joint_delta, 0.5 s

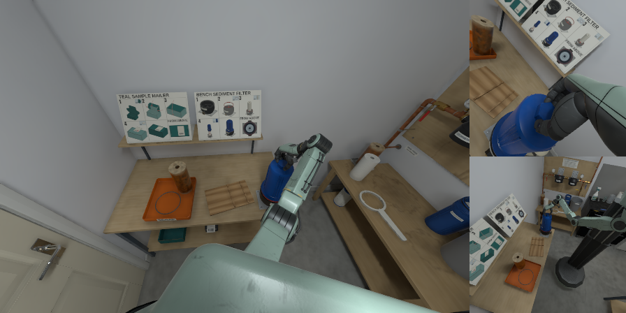R joints 110 47 66 32 -93 -53, -50 -690 381, 1 0 -100, 66 -76 0, 42, tips 26 27 148, 28 89 149, 5 88 149, -16 87 146. Torso joints 799. Base. Head -75 46. Camera 51 -74 1021, 19 -67 -72, -96 -27 0

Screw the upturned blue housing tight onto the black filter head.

R455421653306570849487t493517496i499493499m500494499r500500500 E501500
